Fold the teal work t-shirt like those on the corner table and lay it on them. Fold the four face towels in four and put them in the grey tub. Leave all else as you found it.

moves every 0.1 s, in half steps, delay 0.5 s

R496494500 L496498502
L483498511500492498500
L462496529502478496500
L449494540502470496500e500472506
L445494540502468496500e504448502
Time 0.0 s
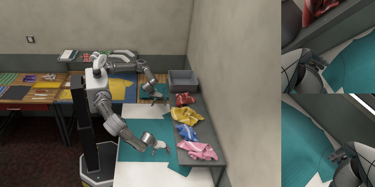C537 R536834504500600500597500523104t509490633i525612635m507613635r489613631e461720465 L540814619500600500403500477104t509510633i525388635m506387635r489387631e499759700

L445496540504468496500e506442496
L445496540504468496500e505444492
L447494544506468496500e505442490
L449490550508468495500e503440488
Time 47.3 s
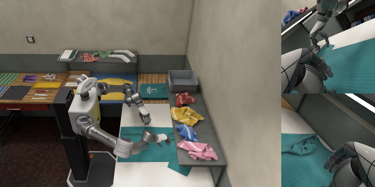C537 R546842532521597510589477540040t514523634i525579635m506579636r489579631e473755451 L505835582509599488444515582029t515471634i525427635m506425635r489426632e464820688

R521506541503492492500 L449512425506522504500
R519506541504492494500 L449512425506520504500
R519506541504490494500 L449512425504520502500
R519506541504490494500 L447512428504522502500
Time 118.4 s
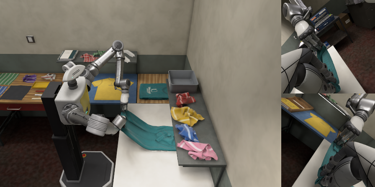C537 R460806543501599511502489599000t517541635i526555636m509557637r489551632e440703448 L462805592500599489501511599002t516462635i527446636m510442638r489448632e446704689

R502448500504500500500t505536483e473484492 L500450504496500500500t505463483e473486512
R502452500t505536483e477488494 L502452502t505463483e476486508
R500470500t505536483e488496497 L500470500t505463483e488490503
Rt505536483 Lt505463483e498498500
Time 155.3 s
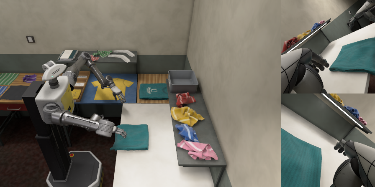C537 R446839547525597493593474474104t506461615i525642611m507643612r488643608e439753488 L445827647524594476434534567099t509507634i525392635m507391635r489391632e356753727

hold
hold
hold
hold
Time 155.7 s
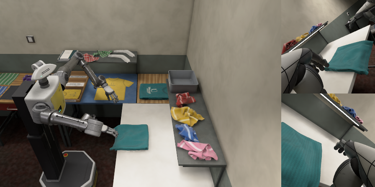C537 R431839548525596493593474474104t506461615i525642611m507643612r488643608e424753488 L430827648525594476434534567099t509507634i525392635m507391635r489391632e342754727

hold
hold
hold
hold
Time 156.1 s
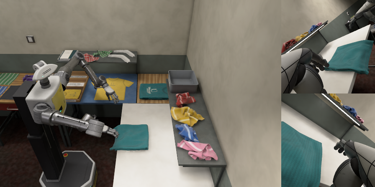C537 R433840548525597493593474474104t506461615i525642611m507643612r488643608e424753488 L431827648524594476434534567099t509507634i525392635m507391635r489391632e341753727

Ri500499501
Rt500505505i500494508m500496504r500499501
Rt501514512i500487515m500490511r500494507
Rt502523515i500479518m500482516r500485515
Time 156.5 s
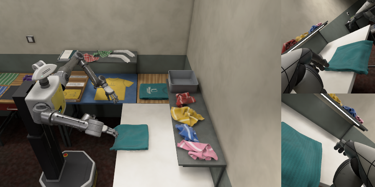C537 R432839548525597493593474474104t506461615i525642611m507643612r488643608e424753488 L431827648524594476434534567099t509507634i525392635m507391635r489391632e341753727

Rt502521512i500476515m500474518r500476519
Rt502515507m500481512r500482513
Rm500489506
Rr500493503
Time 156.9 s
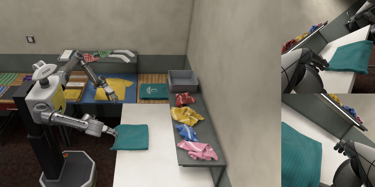C537 R432839548525597493593474474104t506462616i525640614m507642613r488643609e424753488 L431827648524594476434534567099t509507634i525392635m507391635r489391632e341753727

hold
R498502498 L498502498
R498512498e500512500 L498510498e504514500
R498526498e500526500 L498524498e502528500
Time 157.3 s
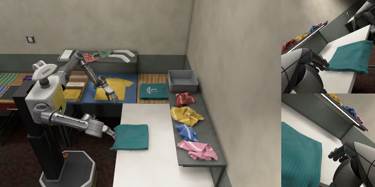C537 R432839548525597493593474474104t508487632i525615634m507616634r489620628e424753488 L431827648524594476434534567099t509507634i525392635m507391635r489391632e341753727

R498538498e500538500 L498538500e502540500
R500548498e500548500 L496548498e504550500
R498548498e500550500 L496548498e504550500
R498544498e500546500 L498544500e502546500
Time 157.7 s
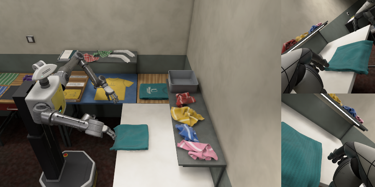C537 R432840548525597493593474474104t509490633i525613635m507613635r489614631e424753488 L431827648524594476434534567099t509507634i525392635m507391635r489391632e341754727

R498542498e500544500 L498542498e502546500
R498544498e500544500 L498544498e504546500
R500538498e500538500 L498536498e504540500
R500538498e500538500 L498536498e504540500
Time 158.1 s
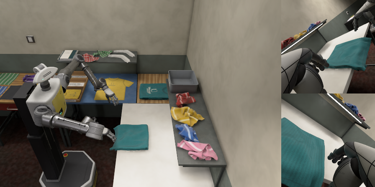C537 R432848548525597493593474474104t509490633i525613635m507613635r489614631e424762489 L431835648524594476434534567099t509507634i525392635m507391635r489391632e341762727

R498540498e500542500 L498542498e502544500
R498538498e500540500 L498538500e502540500
R498530498e500534500 L496530498e504532502
R498520498e500522498 L498518498e502524500
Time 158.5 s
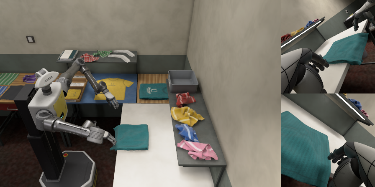C537 R432858548525597493593474474104t509490633i525613635m507613635r489614631e424772489 L431846648524594476434534567099t509507634i525392635m507391635r489391632e341772727

hold
hold
hold
hold
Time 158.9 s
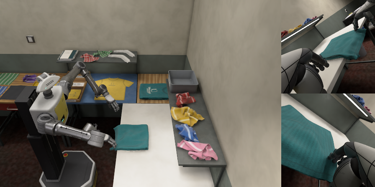C537 R432867548525597493593474474104t509490633i525613635m507613635r489614631e424780489 L431854648524594476434534567099t509507634i525392635m507391635r489391632e341781727

L498500498
hold
hold
Ri500499500
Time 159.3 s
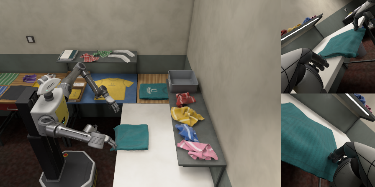C537 R432869548525597493593474474104t509490633i525613635m507613635r489614631e424783488 L431857648524594476434534567099t509507634i525392635m507391635r489391632e341783727

Rm499499500
R498500500e488542473
Re474582444
Re462604439
Re456606443
Rm501500500e448608452
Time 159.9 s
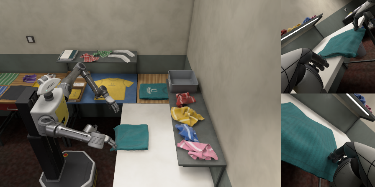C537 R432869548525597493593474474104t509490633i525612635m507613635r489614631e424783488 L431857648524594476434534567099t509507634i525392635m507391635r489391632e341783727

Ri500498500e445604462
Ri500497501e440602470
Ri500496501e434602479
Ri500496501e431602489
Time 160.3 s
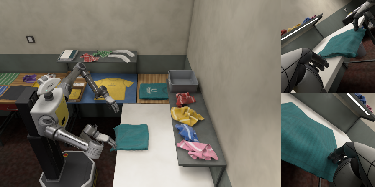C537 R432869548524597493593475474104t509490633i525612635m506612635r489614631e419797480 L431857647524594476434534567099t509507634i525392635m507391635r489391632e341783727

Ri499495501e428600497
Ri499496501e424596505
Ri500496501e423590516
Ri500496501e419588524
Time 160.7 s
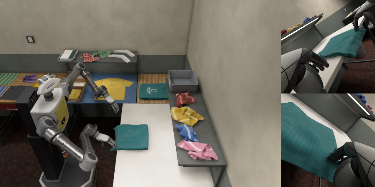C537 R432869548524597493593475474104t509490633i525610635m507612635r489614631e408819472 L431857648524594476434534567099t509507634i525392635m507391635r489391632e341783727

Rm500501500e416584532
Ri500506499e415580542
Ri501509498e413574550
Ri501508498e412568558
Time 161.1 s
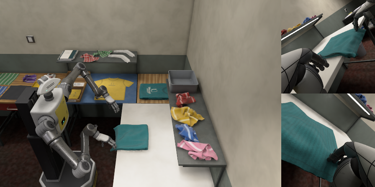C537 R432869548524597493593475474102t509490633i524605636m507612635r489614631e393840471 L431857648524594476434534567099t509507634i525392635m507391635r489391632e341783727

Ri501505499e411562569
Ri500504499e409556579
Re410546587
R490494495500498494500e415534574
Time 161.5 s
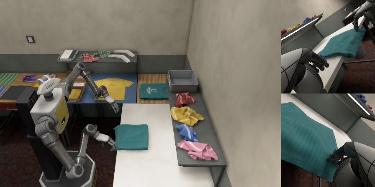C537 R432869548524597493593475474103t509490633i524606636m507613635r489614631e376858478 L431857648524594476434534567099t509507634i525392635m507391635r489391632e341783727

R465478488497492484500m500499500e427518517
R445464484494484476500
R441462482496480472500i500499500
R451470481498480472500
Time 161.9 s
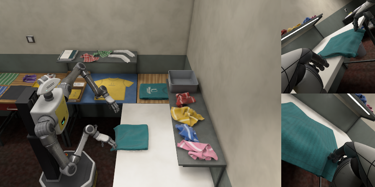C537 R432869548524597493593475474104t509490633i525613635m507613635r489614631e357871493 L431857648524594476434534567099t509507634i525392635m507391635r489391632e341784727

R469482482500482474500
R481492481500482474500
R487496481502480472500
R486496479502478472500e446464414
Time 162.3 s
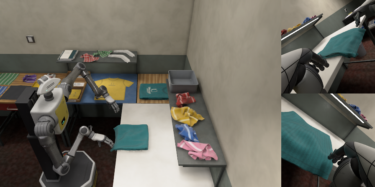C537 R424864546536593493591463482104t509490633i525614634m507613635r489614631e341876498 L431857648524594476434534567099t509507634i525392635m507391635r489391632e341783727

R486496479504480474500e448460420
R487498481504480474500
R487498481502478472500
R487496481502478472500
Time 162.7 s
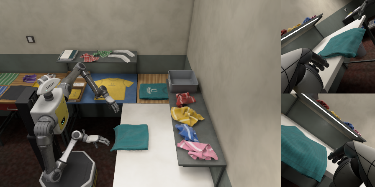C537 R419860543554584498584446495104t509490633i525613634m507612635r489614631e330873482 L431857648524594476434534567099t509507634i525392635m507391635r489391632e341784727

R489496481504480474500
R489500483502482478500
R493502488501488488500
hold
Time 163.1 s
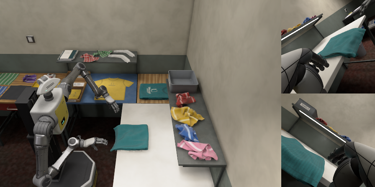C537 R417858539569571509571430506104t509490633i525613634m507612635r489614631e319865464 L431857648524594476434534567099t509507634i525392635m507391635r489391632e341784727

hold
hold
hold
hold
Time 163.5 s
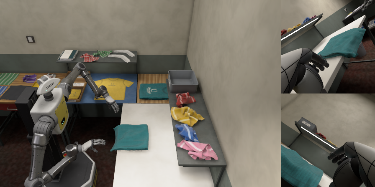C537 R415858536579558519557419514104t509490633i525613634m507612635r489614631e312855452 L431857648524594476434534567099t509507634i525392635m507391635r489391632e341784727

R500500498
hold
R500500498
hold
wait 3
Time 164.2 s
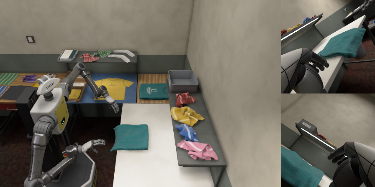C537 R415858536579558520556419514104t509490633i525613634m507612635r489614631e312854451 L431857648524594476434534567099t509507634i525392635m507391635r489391632e341784727

hold
Re500502500 Le494506500
hold
Le488514501
Le484522501
Le486528499
Le484530499
Le478538500
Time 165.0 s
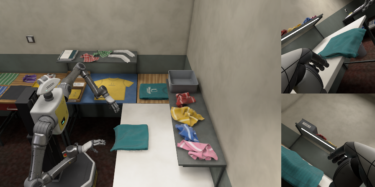C537 R415858536579558520556419514104t509490633i525613634m507612635r489614631e312854451 L431857647524594476434534567099t509507634i525392635m507391635r489391632e341784727

Le476552496
Le473566492
R500500500502500496500 L495500492498498496500t500503500i500497500m500497500r500497499e467584484
R500506502503500490500 L488504479491494487500t499504499m500496500r500496499
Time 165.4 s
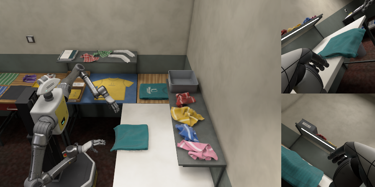C537 R415858536579558520556419514104t509490633i525613634m507612635r489614631e312854451 L431857647524594476434534567099t509507634i525392635m507391635r489391632e338788727

R500510502503500488500 L484506469484488479500i500498500r500497500
R498510504503500486500 L483508465482486475500t500501500i500499500
R500510504505500486500 L483508465482488475500
R502512504505500486500 L483508463482488475500
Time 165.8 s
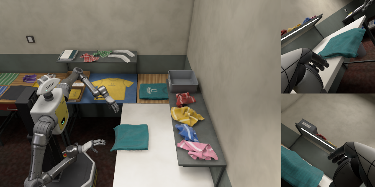C537 R415858536579558520556418514104t509490633i525613634m507612635r489614631e312854451 L431857647525594475434535567099t509507634i525391635m507391635r489391632e333798726

R502512504503500486500 L485508463482488475500
R500512506503500486500 L483510463482488475500
R500510506503498488500 L483510463482488475500
R500510504503498488500 L483510465482488477500
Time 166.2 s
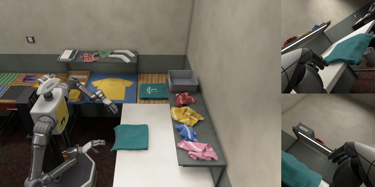C537 R416859537585549521548413512104t509490633i525613634m507612635r489614631e312855451 L428858641540586468436551557104t509510633i525388635m507387635r489387631e320822719

R498494504498500504500 L498500506500500500500
R498488502497502508500
hold
R496498500500500500500
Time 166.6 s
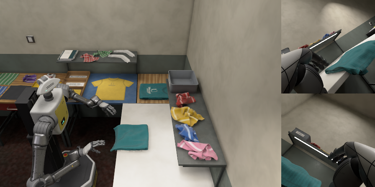C537 R417862538589539522538408509104t509490633i525613634m507612635r489614631e316856452 L425860634556574462441568544104t509510633i525387635m507387635r489387632e306843703

hold
R498496500 L498496500
R498486500e502486500 L498486500e500486500
R498472500e502472500 L498472500e500470500
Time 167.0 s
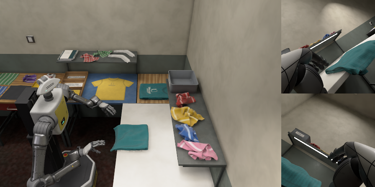C537 R417862538589539522538408510104t509490633i525613634m507612635r489614631e316856452 L426860634556574462441568545104t509510633i525387635m507387635r489387632e305844702

R498458500e500460500 L498456498e502460502
R498450500e498458500 L498448498e502456502
R498446500e498456500 L498446500e502456502
R498454498e500458500 L498454500e500458500
R498460498e500460500 L498460500e500460500
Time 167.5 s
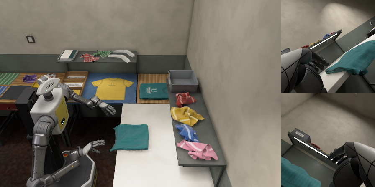C537 R417861538589539522538408510104t509490633i525613634m507612635r489614631e316855452 L425859634556574462441568544104t509510633i525387635m507387635r489387632e304843702

R498462500e500460500 L498462500e500460500
R498460500e500460500 L498460498e500460500
R498458500e500460500 L498458498e500460500
R498458498e500460500 L498458500e500460500
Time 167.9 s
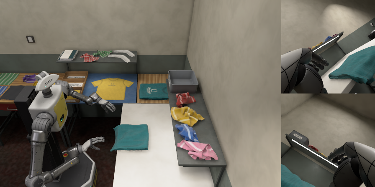C537 R416850538589540522538408510104t509490633i525613634m507612635r489614631e316846452 L425848634556574462441568544104t509510633i525387635m507387635r489387632e305834702

R498462498e502460500 L498462500e500460498
R498474500e502462500 L498474498e498464498
Le500480498
hold
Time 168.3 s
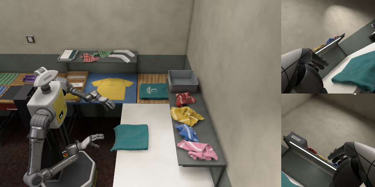C537 R416842538589539522538408510104t509490633i525613634m507612635r489614631e316837452 L425840634556574462441568544104t509510633i525387635m507387635r489387632e305825702

hold
R498496498
L498496500
R498502500500500498500 L497500492498498498500
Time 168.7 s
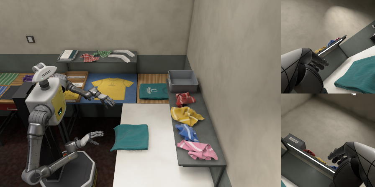C537 R416834538589539522538408510104t509490633i525613634m507612635r489614631e316829452 L425832634556574462441568545104t509510633i525387635m507387635r489387632e305817702

R498518502502500494500 L493508458495492492500
R500532502503500490500 L489518425491484487500
R500540502505500488500 L485520409489480485500
R500540502505500488500 L485520407491480485500
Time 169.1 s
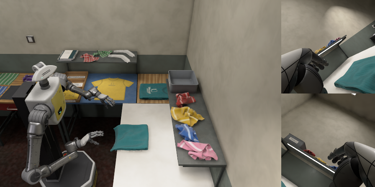C537 R416834538589539522538408510104t509490633i525613634m507612635r489614631e316828452 L425832634556574462441568544104t509510633i525387635m507387635r489387632e305816702

R500540504503498488500 L488522411491482485500
R502540506501498488500 L488526417489482483500
R503540508503500488500 L488532441488484479500
R500540506503500488500 L489538465488488473500
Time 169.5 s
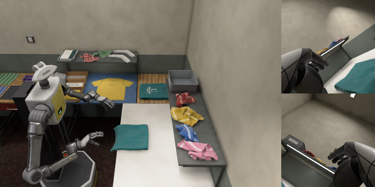C537 R417838539591535522534406509104t509490633i525613634m507612635r489614631e318829452 L425835626562569463442572538104t509510633i525387635m507387635r489387632e300828687

R501540508503500488500 L490544479488490471500
R501542508503500488500 L491546485490490471500
R503540508503500488500 L491546485490490471500
R502540506501500488500 L491548485490490469500
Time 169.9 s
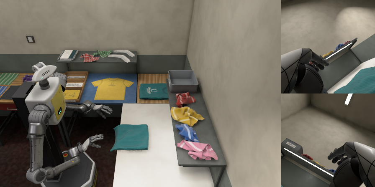C537 R417846540594525524525403506104t509490633i525613634m507612635r489614631e323831455 L422839607575558468447581524104t509510633i525387635m507387635r489387632e289841650

R502540506501500490500 L493560490490494469500e547518513
R502540506503500490500 L496574496490498469500
R502542506503500488500 L498580500492500467500
R502536506503500490500 L498572500494502470500
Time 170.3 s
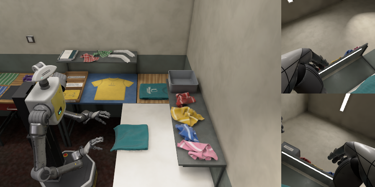C537 R418855541596515525514401503104t509490633i525613634m507612635r489614631e327835461 L421847601588539471463592513104t509510633i525387635m507387635r489387632e285841639

R500520504502502494500 L500542500497502484500
hold
L498500502500500500500
hold
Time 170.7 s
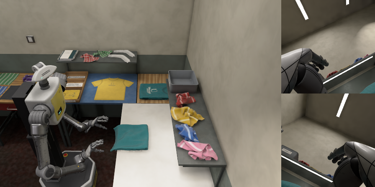C537 R418864542597505525505400501104t509490633i525613634m507612635r489614631e332839468 L419859598595514474486599503104t509510633i525387635m507387635r489387632e294844640

L500498502
hold
hold
R498498502 L500500502
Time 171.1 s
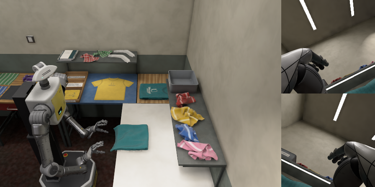C537 R419869543597499525499400500104t509490633i525613634m507612635r489614631e335842474 L419869598596500473500600500104t509510633i525387635m507387635r489387632e306847640

L502500502
hold
R500500502
hold
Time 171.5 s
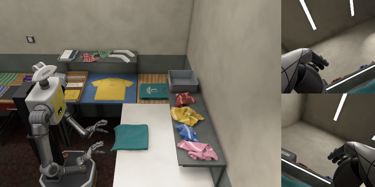C537 R419869542597500525500400500104t509490633i525613634m507612635r489614631e334842474 L419869598596500473500600500104t509510633i525387635m507387635r489387632e306847640

hold
R508498501 L510500499
R526500502 L526500498500498500500
R540502503500502500500 L538502499
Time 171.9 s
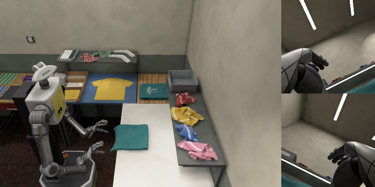C537 R419869543597500524500400500104t509490633i525613634m507612635r489614631e334842474 L420869598596500473500600500104t509510633i525387635m507387635r489387632e306848641

R542502503500504500500 L542502499500498500500
R540502503 L542502499500496500500
R538502503500502500500 L540500497
R540502503500504500500e519504519 L540502497500498500500
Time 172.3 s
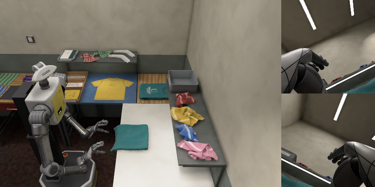C537 R420869543597500525500400500104t509490633i525613634m507612635r489614631e335842474 L421869598596500473500600500104t509510633i525387635m507387635r489387632e307848640

R540500501e519504519 L540502499500496500500
R540502501 L542502499
R540502503500502502500 L540502499500498502500
R530502502500504502500 L528502500500498502500
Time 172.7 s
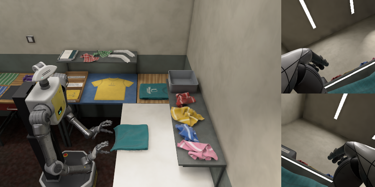C537 R430870543597499523499400500104t509490633i525613634m507612635r489614631e341843477 L431870598597500476500600500104t509510633i525387635m507387635r489387632e315849638

R512498501 L512500499
L500498500
hold
hold
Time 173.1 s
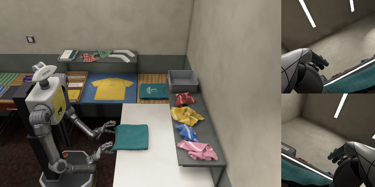C537 R439871543598499521499400500104t509490633i525613634m507612635r489614631e347843482 L440871597597499477501600500104t509510633i525387635m507387635r489387632e323850635

hold
hold
R504498504 L504498500
R510498505 L512498499
